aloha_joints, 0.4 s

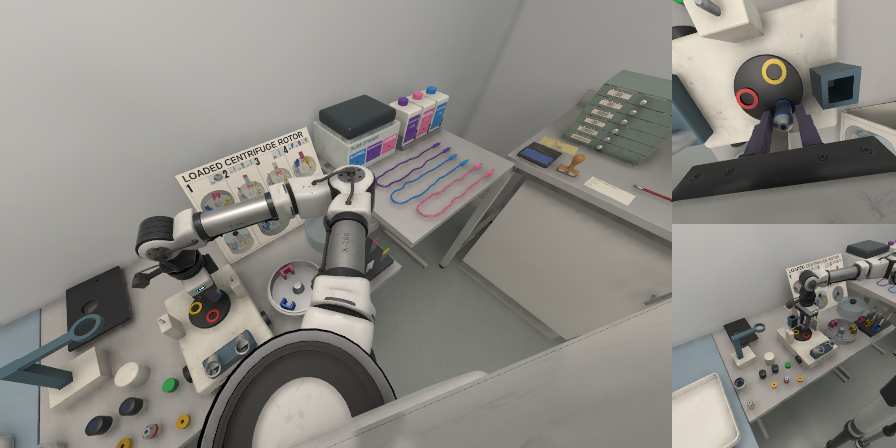R joints 31 88 -95 125 -95 87 -19, 575 204 880, 0 0 -100, 92 39 0, 32. Torso joints 659. Base. Head -17 50. Camera 243 -23 1446, 61 -19 -77, -30 -95 0
[0.546, 1.535, -1.656, 2.186, -1.651, 1.524, -0.325, 0.29, 0.659, 0.000, 0.000, 0.000, -0.302, 0.880]

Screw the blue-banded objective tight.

[0.545, 1.535, -1.656, 2.186, -1.650, 1.523, -0.350, 0.00, 0.659, 0.000, 0.000, 0.000, -0.300, 0.880]
